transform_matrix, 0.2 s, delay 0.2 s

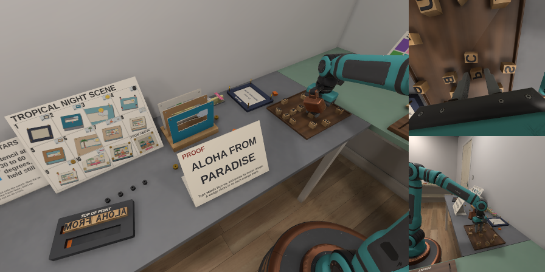R 531 -350 32, 0 0 -100, -100 -1 0, 33. Base. Camera 253 432 632, 57 -37 -73, -59 -80 -6
matrix: 0.010 -1.000 -0.004 0.531 -1.000 -0.010 0.002 -0.350 -0.002 0.004 -1.000 0.032; gripper: 0.033
base: 0.000 0.000 0.000

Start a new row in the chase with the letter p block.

matrix: 0.010 -1.000 -0.003 0.531 -1.000 -0.010 0.002 -0.350 -0.002 0.003 -1.000 0.027
base: 0.000 0.000 -0.001
